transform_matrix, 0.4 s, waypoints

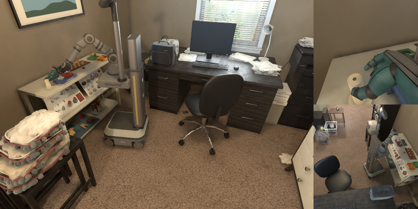R 588 275 899, 58 53 -62, 68 -73 0, 31, tips 13 10 104, 13 69 105, 6 37 62. Base. Camera -591 1682 1644, 11 -82 -56, -99 -13 0
matrix: 0.454 0.679 0.577 0.588 0.421 -0.734 0.533 0.275 0.785 0.001 -0.619 0.899; gripper: 0.031; thumb: 0.013 0.010 0.104; index: 0.013 0.069 0.105; middle: 0.006 0.037 0.062
base: 0.000 0.000 0.000

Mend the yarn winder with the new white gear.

matrix: 0.453 0.679 0.577 0.600 0.421 -0.734 0.533 0.287 0.786 0.001 -0.618 0.878; gripper: 0.030; thumb: 0.013 0.009 0.104
